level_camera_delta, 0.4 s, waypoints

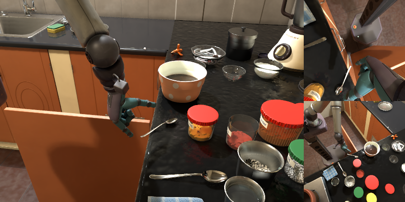R -27 440 577, 71 63 31, -58 77 -24, 69, tips 15 -10 123, 15 104 124, 6 43 74, -10 40 66, -22 39 60. Camera 494, 1 54 84, 100 -1 0

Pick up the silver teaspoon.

R480521475515481474469t500524501i500481501m500500500r500500501l500500500
